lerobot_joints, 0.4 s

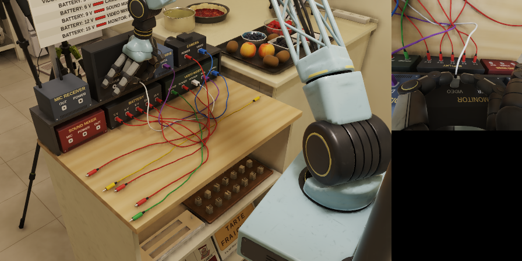R joints 37 43 34 90 -25 46 -79, 818 -172 177, 17 5 -98, 12 99 7, 15, tips 0 -20 158, 30 125 157, 0 18 160, -30 124 158. Torso joints 493. Camera -56 687 832, 48 -66 -59, -81 -59 0
{"j1.pos": 37.1, "j2.pos": 42.7, "j3.pos": 33.9, "j4.pos": 89.6, "j5.pos": -24.8, "j6.pos": 45.9, "j7.pos": -79.0, "grip.pos": 10, "thumb_x.pos": 0.0, "thumb_y.pos": -20.3, "thumb_z.pos": 157.7, "index_x.pos": 30.3, "index_y.pos": 124.5, "index_z.pos": 157.2, "middle_x.pos": 0.0, "middle_y.pos": 17.7, "middle_z.pos": 159.9, "ring_x.pos": -30.3, "ring_y.pos": 123.7, "ring_z.pos": 157.6, "t1.pos": 492.6}

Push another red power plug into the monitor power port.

{"j1.pos": 37.7, "j2.pos": 41.4, "j3.pos": 34.4, "j4.pos": 90.6, "j5.pos": -24.3, "j6.pos": 46.2, "j7.pos": -79.2, "grip.pos": 9, "thumb_x.pos": 0.0, "thumb_y.pos": -19.3, "thumb_z.pos": 157.7, "index_x.pos": 30.3, "index_y.pos": 124.8, "index_z.pos": 157.1, "middle_x.pos": 0.0, "middle_y.pos": 18.4, "middle_z.pos": 159.9, "ring_x.pos": -30.3, "ring_y.pos": 124.8, "ring_z.pos": 156.7, "t1.pos": 492.6}
